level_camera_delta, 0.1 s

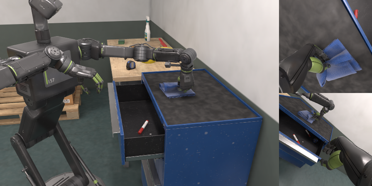R -202 441 959, 22 97 6, 95 -23 20, 25, tips 15 27 124, 21 67 125, 4 67 125, -12 67 121, -28 70 109. L 220 551 1244, -10 59 80, -18 -80 57, 2, tips 15 -36 125, 22 -54 126, 3 -54 125, -13 -48 122, -28 -49 109. Camera 1560, 0 43 90, 100 0 0

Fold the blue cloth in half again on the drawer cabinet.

R499500501500500500499t500499500i500500500m500500500r500500501l500500500 L500496497498500500498t504463482i497519491m501508496r500500500l500500500
